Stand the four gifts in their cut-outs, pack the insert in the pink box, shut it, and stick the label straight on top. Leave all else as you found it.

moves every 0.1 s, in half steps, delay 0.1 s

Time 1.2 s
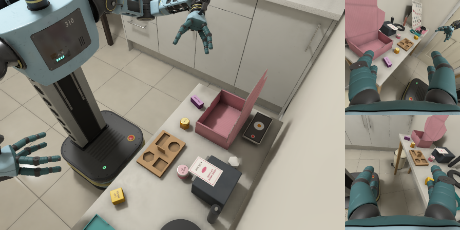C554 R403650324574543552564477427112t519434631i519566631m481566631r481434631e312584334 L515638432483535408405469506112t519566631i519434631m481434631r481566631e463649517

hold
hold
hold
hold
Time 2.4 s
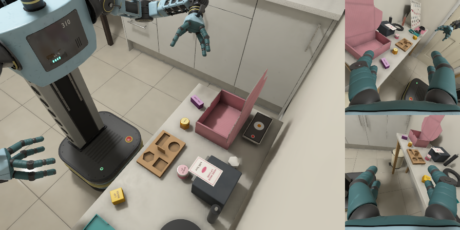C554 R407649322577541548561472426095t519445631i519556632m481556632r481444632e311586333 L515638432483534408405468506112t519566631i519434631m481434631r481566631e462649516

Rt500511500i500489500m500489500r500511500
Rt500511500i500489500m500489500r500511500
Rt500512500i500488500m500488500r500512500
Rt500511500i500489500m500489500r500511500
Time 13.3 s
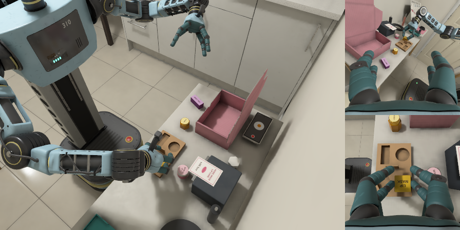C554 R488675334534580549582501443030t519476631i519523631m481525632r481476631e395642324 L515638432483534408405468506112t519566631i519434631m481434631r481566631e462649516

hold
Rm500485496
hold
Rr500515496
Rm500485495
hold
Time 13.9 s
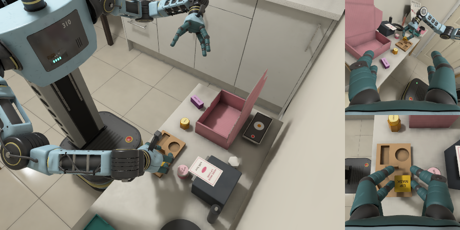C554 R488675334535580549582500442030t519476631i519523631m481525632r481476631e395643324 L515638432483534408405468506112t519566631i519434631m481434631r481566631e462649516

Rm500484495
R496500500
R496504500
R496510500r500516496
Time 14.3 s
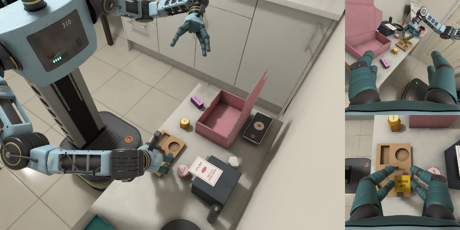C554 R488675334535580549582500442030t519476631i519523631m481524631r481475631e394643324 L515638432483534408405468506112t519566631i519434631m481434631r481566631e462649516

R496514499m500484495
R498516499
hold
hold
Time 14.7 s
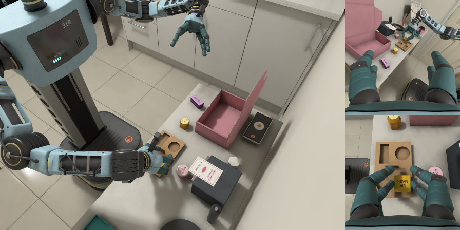C554 R488678334535580549582500442030t519476631i519523631m481524631r481475631e394644324 L515638432483534408405468506112t519566631i519434631m481434631r481566631e462649516

Rr500517495
Rm500483494
hold
hold
Rt500491500i500510500m500493496r500507497
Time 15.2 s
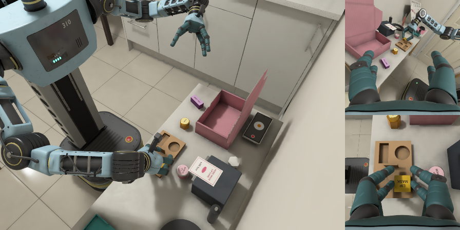C554 R488678334535580549582500442030t519476631i519523631m481524631r481475631e394644324 L515638432483534408405468506112t519566631i519434631m481434631r481566631e462649516

Rm500495497r500506497
Rm500496497r500504497
Rt500497500m500497498r500503498
Rm500499499r500501499
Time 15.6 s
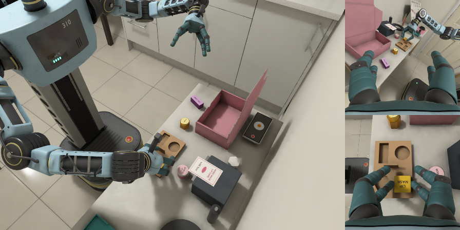C554 R488678334535580549582500442049t519467631i519532631m481525629r481474630e394644324 L515638432483534408405468506112t519566631i519434631m481434631r481566631e462649516

Rm500500499r500500499
Rm500501500r500499500
Rm500502501r500498500
Rm500503502r500497501
Rm500505502r500495501
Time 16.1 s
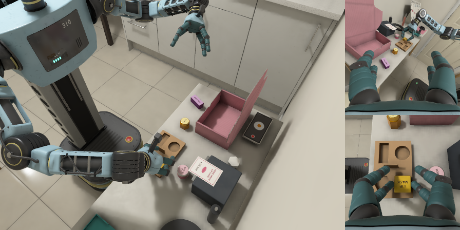C554 R488678334535580549582500442049t519467631i519533631m481527630r481473630e394644324 L515638432483534408405468506112t519566631i519434631m481434631r481566631e462649516

Rm500505501r500495501
Rr500496501
hold
hold
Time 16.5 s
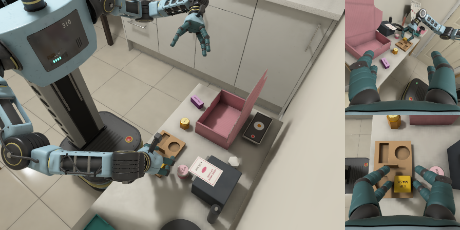C554 R488678334535580549582500442049t519467631i519533631m481532631r481468631e394644324 L515638432483534408405468506112t519566631i519434631m481434631r481566631e462649516

R496484500 L499506491505496498500t500488500i500512500m500512500r500488500
R496468499 L500514483510492497500
R494452489500506500500 L503526469517484496500t500489500i500511500m500511500r500489500
R492448476500512500500 L507536460524480494500t500489500i500511500m500511500r500489500
R485460456500522500500 L511544449530474494500t500489500i500511500m500511500r500489500
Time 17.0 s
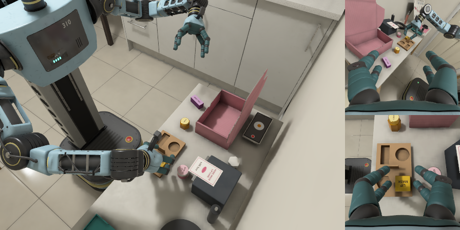C554 R487673334535580548581500441049t519467631i519533631m481533631r481467631e394642323 L516641429488540409405469499091t519553631i519446631m481446631r481554631e462648517

R481478439500530500500 L512550442533472491500t500489500i500511500m500511500r500489500
R478492434500534500500e463496475 L513552439535470492500t500489500i500510500m500510500r500490500
R481496439500532500500 L513552439536470490500t500489500i500511500m500511500r500489500
R483498450500526500500 L513554439535468492500t500489500i500511500m500511500r500489500
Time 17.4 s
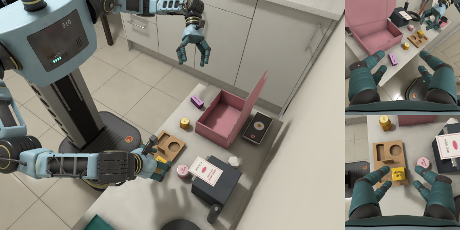C554 R485669324543580542570500429049t519467631i519533631m481533631r481467631e388641319 L518650420503556418405475479064t519539632i519459632m481459632r481541632e467640518

R487498463500520500500 L514556441536468490500t500494500i500511500m500511500r500489500e552476466
R492498477 L514554441534468490500t500495500i500505500m500505500r500495500
R495498490 L515552439534468490500t500496499i500505499m500505499r500495499
L514548441531470491500i500504499m500504499r500496499
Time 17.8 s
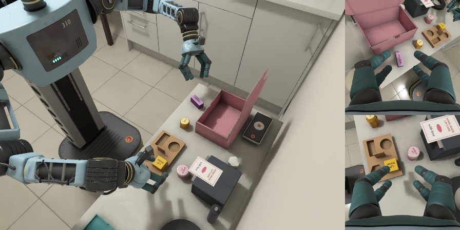C554 R483669318547580537562500422049t519467631i519533631m481533631r481467631e385641318 L521660410519571432410486459045t519530632i519469632m481469632r481531632e475639511

R498500499 L512542447529474492500t500494499i500510498m500510498r500490498
L508534456524478494500t500499500i500502500m500502500r500498500
L506526468519484495500t500496499i500506499m500506499r500494499
L503518482t500502501i500498501m500498501r500502501
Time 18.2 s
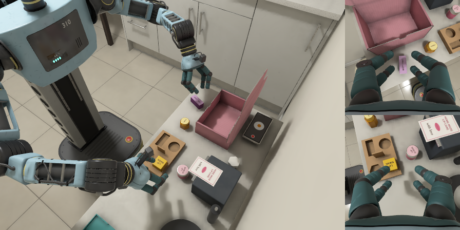C554 R483669318547581537562500421049t519467631i519533631m481533631r481467631e385641318 L524667402531580448416497446034t519525631i519475630m481475630r481525630e480645498

L499512491
hold
Lt500501500
hold
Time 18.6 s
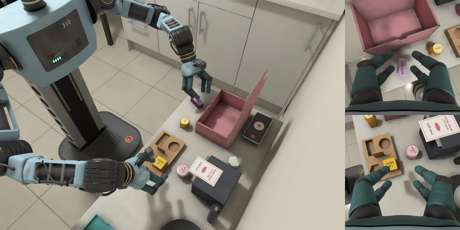C554 R483669318547581537562500421049t519467631i519533631m481533631r481467631e385641318 L524670400533581452418500443037t519527631i519474631m481474631r481526631e481646496

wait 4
R499498502 L497498503
hold
hold
hold
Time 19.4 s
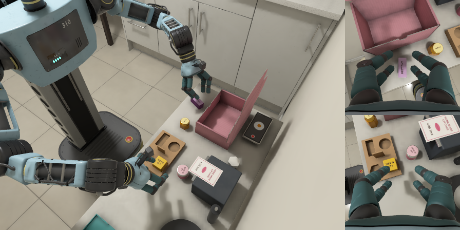C554 R483669318547581537562500421049t519467631i519533631m481533631r481467631e385641318 L524670400533581451418500443037t519527631i519473631m481473631r481526631e480646497

hold
L498510499
L498522499500498500500
L498538499
L498546499
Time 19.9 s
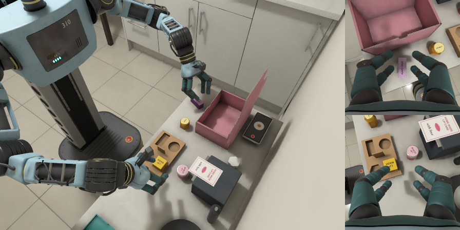C554 R483669318547580537562500421049t519467631i519533631m481533631r481467631e385641318 L524673400533581452418500443037t519527631i519473631m481473631r481526631e480646497

L500546500
L498538499501500498500
L497524501
hold
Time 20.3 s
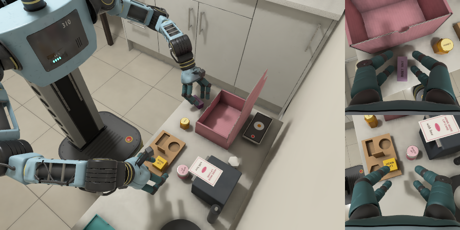C554 R483669318547581537562500421049t519467631i519533631m481533631r481467631e385641318 L524679400534581452418500443037t519527631i519473631m481473631r481527631e478648497

hold
hold
Lt500494500i500505500m500505500r500495500
Lt500490500
Lt500495500i500505500m500505500r500495500
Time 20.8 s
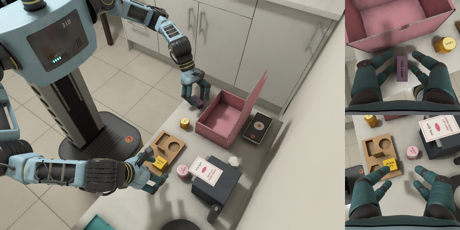C554 R483669318547581537562500421049t519467631i519533631m481533631r481467631e385641318 L524680400534581452418500443032t519524631i519475631m481475631r481525631e478648497

Lt500495500i500505500m500505500r500495500
Li500505500m500505500r500495500
Lt500497499i500504499m500504499r500496499
Lt500494498i500509497m500509497r500491497
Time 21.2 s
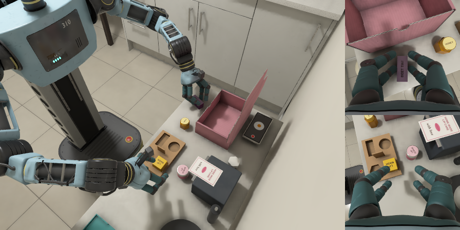C554 R483669318547580537562500421049t519467631i519533631m481533631r481467631e385641318 L524680400534581452418500443020t519517631i519481631m481481631r481519631e478648497

Lt500491497i500512495m500513495r500487495
L500496500
L500480500t500504501i500496502m500501500r500499500
L496458499500502500500t500507503m500501501r500499501
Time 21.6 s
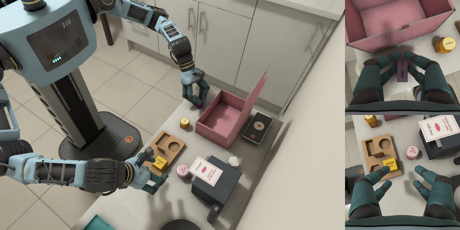C554 R483669318547580537562500421049t519467631i519533631m481533631r481467631e385641318 L524680400534581452418500443001t519509628i519492627m481482630r481518630e479648497

L486436486500512500500m500502501r500498501
L474424473500522500500m500503500
L462422455500534500500t500501500m500504500r500496500
L454430446500544500500m500504499r500496499
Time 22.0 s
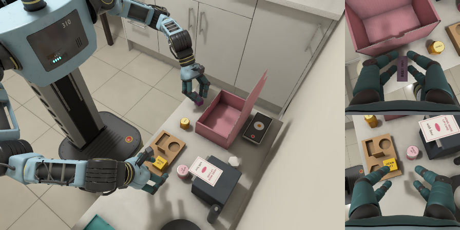C554 R483669318547581537562500421049t519467631i519533631m481533631r481467631e385641318 L522670397530581450414500449016t519516631i519484631m481481632r481519632e482645494

L449446437498548499500
L447464437497550501500m500505498r500495498
L447480437497550501500e513508443
L447490437499550502500m500505498r500495498
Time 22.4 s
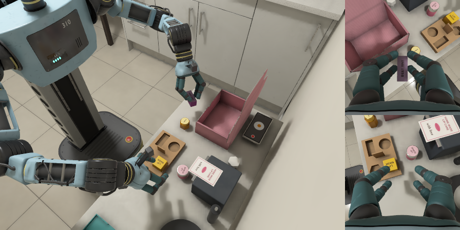C554 R483669318547581537562500421049t519467631i519533631m481533631r481467631e385641318 L513662387516581443404500473016t519517631i519484631m481482632r481518632e485645486

L448496435498550499500
L446498434498550499500m500506498r500494498
L448498435498550499500
L447498437497550501500
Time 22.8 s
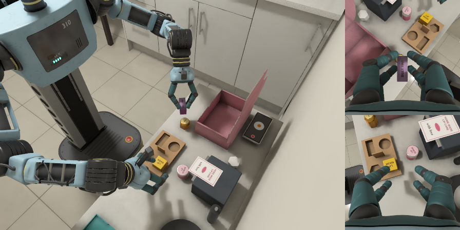C554 R483669318547581537562500421049t519467631i519533631m481533631r481467631e385642318 L504661376499581441400500502016t519517631i519484631m481482632r481518632e486646476

L447500437497550501500m500507498
L447504437497550501500r500493498
L447512437500550500500r500493497
L447522437498550499500
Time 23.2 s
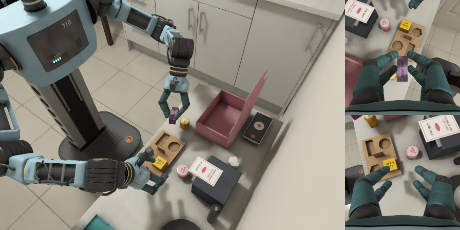C554 R483669318547581537562500421049t519467631i519533631m481533631r481467631e385642318 L495662366482580443405500530016t519517631i519484631m481482632r481518632e487645465

L450536440498546499500m500508497r500493497
L458546447498540499500r500492497
L471552465498528499500
L482550480500516500500
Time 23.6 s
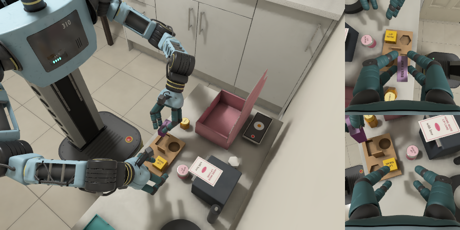C554 R483669318547580537562500421049t519467631i519533631m481533631r481467631e385642318 L487668356468580449415500553016t519517631i519484631m481482631r481518631e485645454

L491540495m500509498
L496528500r500491498
L499516502m500509497
L499508502
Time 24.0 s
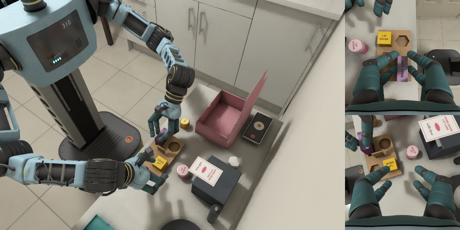C554 R483669318547580537562500421049t519467631i519533631m481533631r481467631e385642318 L486674355465580451418500557016t519517631i519484631m481482632r481518631e483647454

Lr500490497e493506495
Lm500509497
hold
Lm500510497
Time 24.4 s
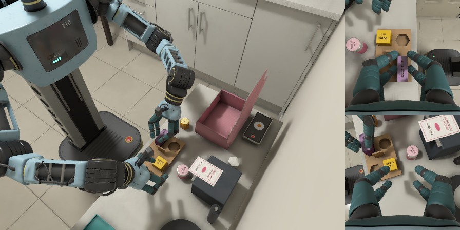C554 R483669318547580537562500421049t519467631i519533631m481533631r481467631e385641318 L486675354466580451418500557016t519517631i519484631m481482631r481518632e483647453

Lr500489497
hold
L499500502r500489496
L501502503m500511496r500489496
hold
L499502502r500489496
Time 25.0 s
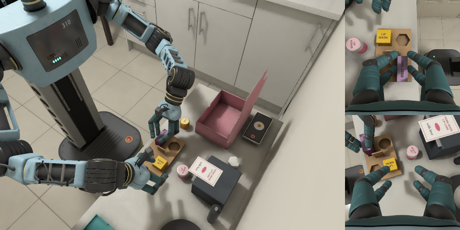C554 R483669318547580537562500421049t519467631i519533631m481533631r481467631e385641318 L486675355466580451418500557016t519517631i519484631m481482631r481517631e483648453

L499502502r500488496
hold
Lm500512496
hold
hold
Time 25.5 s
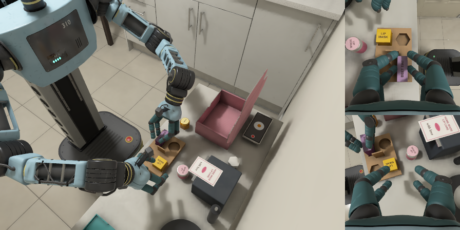C554 R483669318547580537562500421049t519467631i519533631m481533631r481467631e385641318 L486676355466580451418500557016t519517631i519484631m481482631r481517631e483648453

L499500502m500512495r500488495
L499502504
L499506504m500513495r500487495
L499508504
L497512501
L497514501
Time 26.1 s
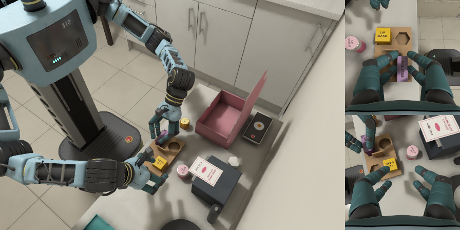C554 R483669318547580537562500421049t519467631i519533631m481533631r481467631e385641318 L486677355466580451418500557016t519517631i519484631m481482631r481517631e482648454

hold
L499506502m500514495
hold
hold
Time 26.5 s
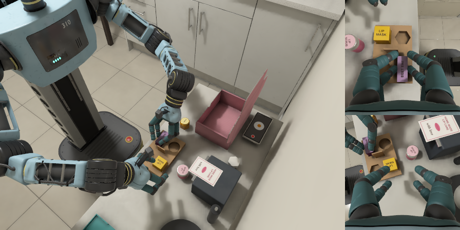C554 R483669318547580537562500421049t519467631i519533631m481533631r481467631e385641318 L486679355466580451418500557016t519517631i519484631m481482631r481517631e482649454

Lr500486495
hold
Lt500509500i500490501m500504497r500496497
Lm500503497r500498497
Li500492500m500501497r500499497
Lt500503500m500500498r500500498
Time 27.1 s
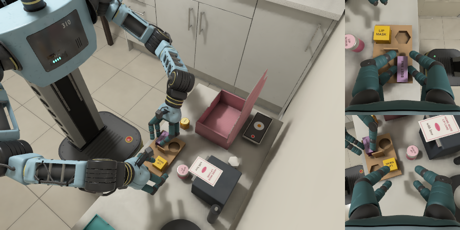C554 R483669318547580537562500421049t519467631i519533631m481533631r481467631e385641318 L486679355466580451418500557032t519524631i519477632m481482630r481519630e482649454

Lm500499499r500501499
Li500499500m500498500r500502500
Lm500497501r500503501
Lm500495502r500505502
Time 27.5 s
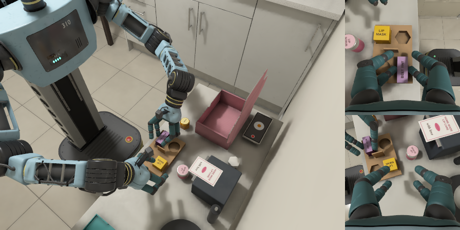C554 R483669318547580537562500421049t519467631i519533631m481533631r481467631e385641318 L486679355466580451418500557035t519526631i519474631m481480629r481520629e482649454

Lm500495502r500505502
hold
hold
R505498504500506500500t500498500i500502500m500502500r500498500 L499480502
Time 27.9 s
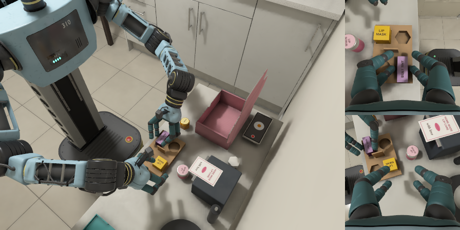C554 R483669318547580537562500421049t519467631i519533631m481533631r481467631e385641318 L486679355466580451418500557036t519526631i519474631m481475631r481525631e482649454

R512498507500514500500 L500458506m500499500r500501500
R522498511500524500500i500502500m500502500r500498500 L501436524498492499500
R529496513500534500500 L505424549500482500500
R537496516500540500500 L508424580500468500500
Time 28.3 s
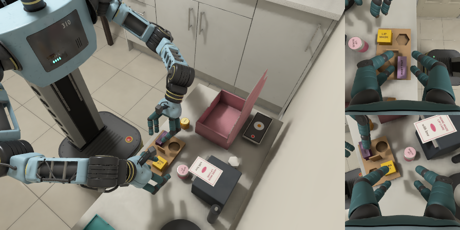C554 R486669319550581531553500415053t519465631i519534631m481534631r481466631e386642319 L487671358468580449416500554036t519526631i519474631m481474631r481526631e484647457

R540494518500546500500 L512426603500460500500
R544496519498548499500 L513434612500458500500e506498607
R544494519498548499500 L510442607502460501500
R545494517498548499500 L507454588502466501500
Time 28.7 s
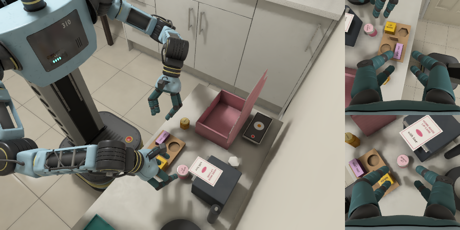C554 R494669321556581517529500404053t519465631i519535631m481535631r481465631e389643321 L489659374480580443406501534036t519526631i519474631m481474631r481526631e486646474

R546494515501548498500 L505464566502474501500
R545496517501550498500 L502478539
R545496517501548498500
R541496516498546499500 L500496506
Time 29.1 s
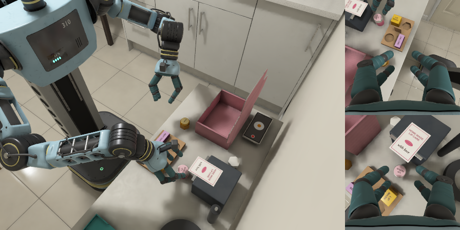C554 R502668323559581501501501400053t519465631i519535631m481535631r481465631e395643325 L490655383487580442403500523036t519526631i519474631m481474631r481526631e486645482

R537496514498542499500
R530496512498534499500
R522496509498524499500
R511500504500514500500
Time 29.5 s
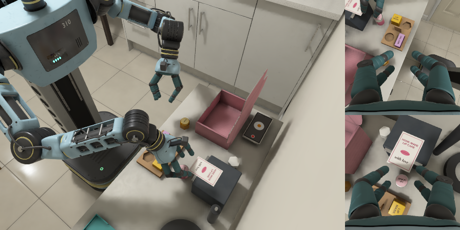C554 R508668325558581489481500402053t519465631i519535631m481535631r481465631e401642329 L491655383487580442403500523036t519526631i519474631m481474631r481526631e486645482

R503506503
hold
hold
hold
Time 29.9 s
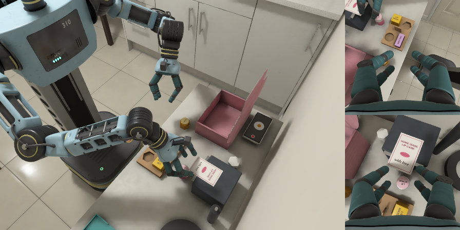C554 R508669325557581487478500402053t519465631i519535631m481535631r481465631e402642330 L491655383487580442403500523036t519526631i519474631m481474631r481526631e486645482

hold
R498510499
R498522499
R497538501
R497546501
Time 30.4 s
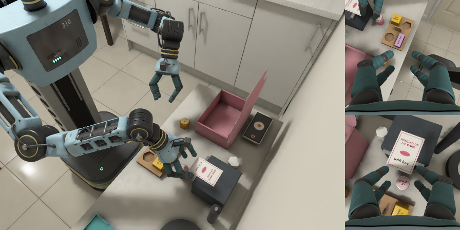C554 R508671325557581487478500402053t519465631i519534631m481535631r481465631e402643330 L490655383487580442403500523036t519526631i519474631m481474631r481526631e486645482

R497548501e497512503
R501540498
R498522499
hold
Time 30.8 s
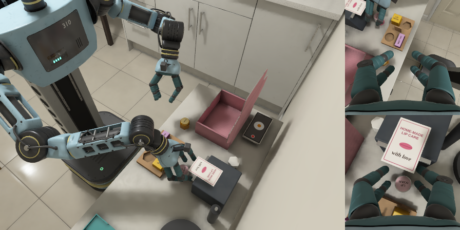C554 R508679325557581487478500402054t519465631i519535631m481535631r481465631e401645331 L491655383487580442403500523036t519526631i519474631m481474631r481526631e486645482

hold
R497500501
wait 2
Rt500510500i500490500m500490500r500510500
Rt500504500i500495500m500495500r500506500
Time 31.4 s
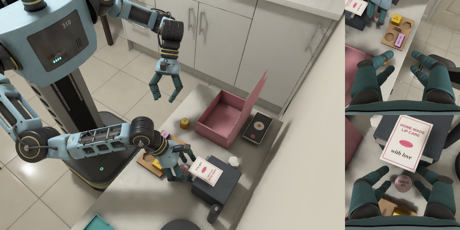C554 R508679325557581487478500402053t519466631i519535631m481534631r481466631e401645331 L491655383487580442403500523036t519526631i519474631m481474631r481526631e486645482

Rt500503500r500504500
Rt500504500i500495500m500495500r500505500
Rt500505500
Rt500502500i500499500m500499500r500501500
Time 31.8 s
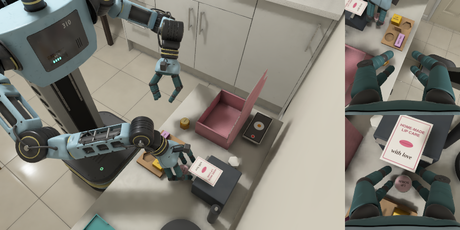C554 R508679325557581487478500402039t519473631i519528631m481528631r481473631e401645331 L491655383487580442403500523036t519526631i519474631m481474631r481526631e486645482

Rt500503499i500496499m500495499r500506499
Rt500505498i500491498m500490498r500511497
R498490499t500507498i500488497m500486497r500514496
R498472499
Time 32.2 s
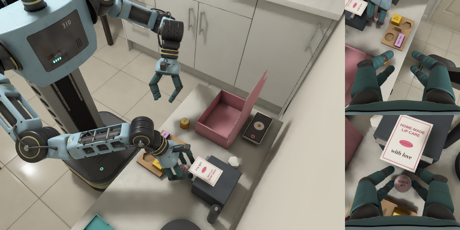C554 R508679325557581487478500402024t519479629i519519629m481526631r481475631e401645331 L491655383487580442403500523036t519526631i519474631m481474631r481526631e486645482

R496448505t500497502i500505502m500498500r500501500
R492424514t500495502
R487412534r500501500
R480412557499500497500m500497500
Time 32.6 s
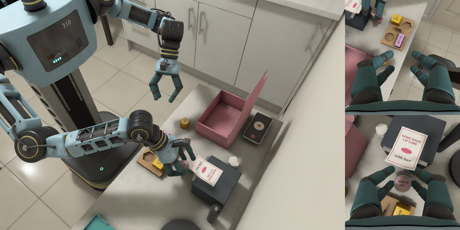C554 R508669327557581487478500402030t519476631i519523631m481527631r481474631e402643330 L491655383487580442403500523036t519526631i519474631m481474631r481526631e486645482

R472436584
R464468604m500496500r500503500e499510508
R465508602m500496499e493522512
R470544583501500498500m500495499 L497498501500498500500
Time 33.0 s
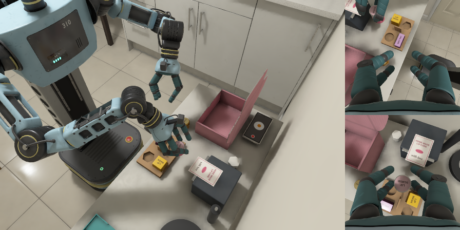C554 R503661342558580486478500403032t519476631i519524631m481526632r481474632e401644330 L491655383487580442403500523036t519526631i519474631m481474631r481526631e486645482

R478562556r500504499
R488562530
R493548512r500505499 L498500499500500500500
R496532505m500495499
